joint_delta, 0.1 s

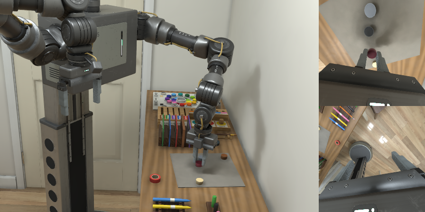R joints 148 53 -123 136 -78 33 167, 361 -349 405, 0 0 -100, 0 -100 0, 110. L joints 82 15 -112 90 -66 -7 83, 503 129 58, 0 0 -100, 99 15 0, 26. Torso joints 818. Base. Camera 1106 -1029 833, -53 75 -39, 81 59 5

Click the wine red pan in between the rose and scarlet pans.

R500499501501501501502500 L535550527604458499583475 B500500500
